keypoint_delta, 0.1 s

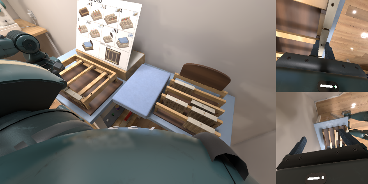R 490 116 233, 0 100 0, -52 0 -86, 110. L -367 383 345, 0 100 1, -53 1 -85, 20. Base. Head 31 52. Camera 466, 0 78 62, 100 0 0

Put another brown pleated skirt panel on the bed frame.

R500500500 L500500501493500488507500512 B500500500
